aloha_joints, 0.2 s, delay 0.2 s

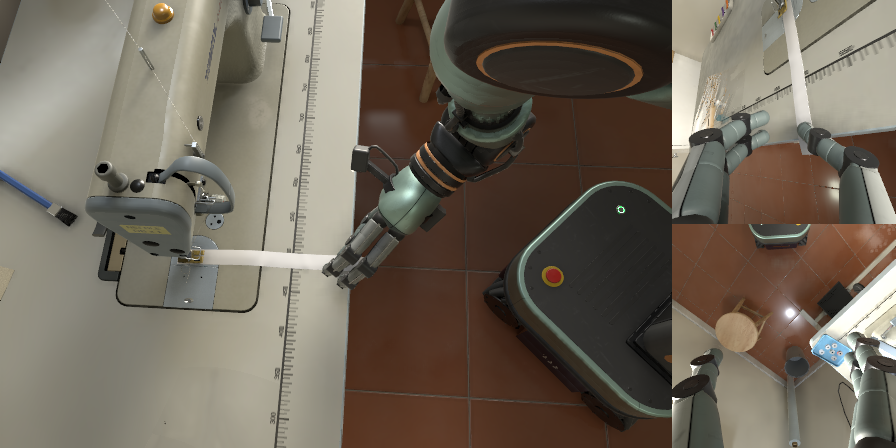R joints 108 -22 8 7 -114 -66, 624 2 1111, 0 0 -100, 0 100 0, 126, tips 0 -75 146, 12 74 147, -12 74 147. L joints -58 140 124 -127 73 21, 364 530 790, 8 78 -61, 41 -59 -70, 29, tips 0 22 145, 12 -23 147, -12 -23 147. Torso joints 578. Camera 229 630 1401, 28 -19 -94, -66 -75 -4
[-1.008, 2.441, 2.168, -2.211, 1.275, 0.371, 0.23, 0.000, 0.022, 0.145, 0.012, -0.023, 0.147, -0.012, -0.023, 0.147, 1.882, -0.384, 0.131, 0.125, -1.989, -1.153, 1.00, 0.000, -0.075, 0.146, 0.012, 0.074, 0.147, -0.012, 0.074, 0.147, 0.578]

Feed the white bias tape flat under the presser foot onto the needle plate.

[-1.006, 2.405, 2.105, -2.226, 1.250, 0.299, 0.25, 0.000, 0.025, 0.146, 0.012, -0.023, 0.147, -0.012, -0.023, 0.147, 1.862, -0.386, 0.168, 0.118, -2.007, -1.150, 1.00, 0.000, -0.075, 0.146, 0.012, 0.074, 0.147, -0.012, 0.074, 0.147, 0.577]
